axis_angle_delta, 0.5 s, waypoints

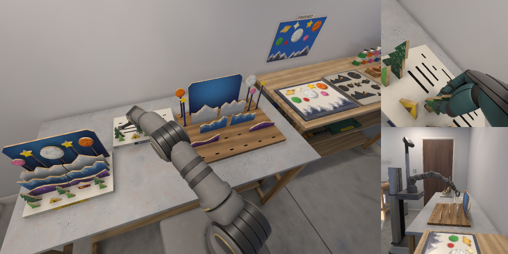R 665 209 72, 1 3 -100, 100 1 1, 2, tips 13 31 105, 18 47 105, 3 46 105. Base. Head -18 49. Camera 14 135 760, 62 -20 -75, -31 -95 0

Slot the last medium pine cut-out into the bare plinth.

position: 0.0 0.0 -1.4; rotation: 0.07 -0.18 0.98 0.3; gripper: 0.0; thumb: 0.0 0.6 -0.2; index: 0.0 -0.4 -0.1; middle: 0.0 -0.2 -0.1
